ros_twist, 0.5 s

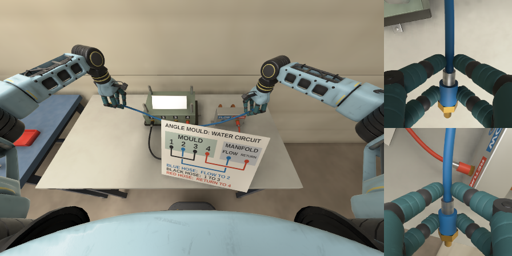R 545 -286 1053, 0 0 -100, 93 36 0, 5, tips 18 -11 132, 19 10 131, -19 14 131, -19 -15 131. L 565 347 1080, -1 0 -100, -98 18 1, 5, tips 19 12 132, 19 -9 131, -19 -14 130, -19 15 130. Base. Head 0 56. Camera 126 0 1528, 56 0 -83, 0 -100 0

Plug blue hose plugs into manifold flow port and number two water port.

right_twist: {linear: {x: -0.030, y: 0.059, z: -0.097}, angular: {x: 0.04, y: 0.03, z: 0.70}}
right_gripper: {position: 0.000}
right_thumb: {thumb_x: 0.000, thumb_y: 0.000, thumb_z: 0.000}
right_index: {index_x: 0.000, index_y: 0.000, index_z: 0.000}
right_middle: {middle_x: 0.000, middle_y: 0.000, middle_z: 0.000}
right_ring: {ring_x: 0.000, ring_y: 0.000, ring_z: 0.000}
left_twist: {linear: {x: -0.002, y: 0.018, z: -0.070}, angular: {x: 0.00, y: -0.01, z: -0.28}}
left_gripper: {position: 0.000}
left_thumb: {thumb_x: 0.000, thumb_y: 0.000, thumb_z: 0.000}
left_index: {index_x: 0.000, index_y: 0.000, index_z: 0.000}
left_middle: {middle_x: 0.000, middle_y: 0.000, middle_z: 0.000}
left_ring: {ring_x: 0.000, ring_y: 0.000, ring_z: 0.000}
cmd_vel: {linear: {x: 0.000, y: 0.000}, angular: {z: 0.000}}
head: {pan: 0.00, tilt: 0.00}
